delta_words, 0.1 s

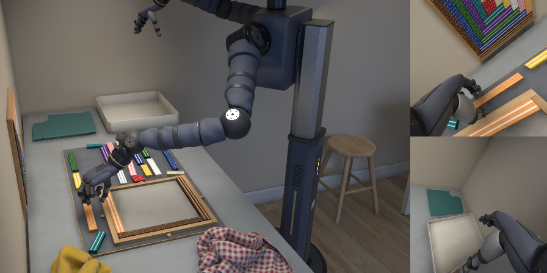R -243 373 1952, 0 100 0, -88 0 47, 96, tips 15 -12 123, 21 106 124, 4 106 125, -13 107 122, -28 104 102. L -332 747 1199, -11 99 -4, 93 12 36, 27, tips 15 -26 124, 24 -68 125, 6 -68 125, -10 -40 66, -21 -39 60. Base. Camera 804, 1 40 91, 100 -1 0

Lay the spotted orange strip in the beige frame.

R right 0 L left 21 down 3 away 1 tipaway 2 tipright 5 open 1t500500500i500500500m500500500r500500500l500500500 B500500500
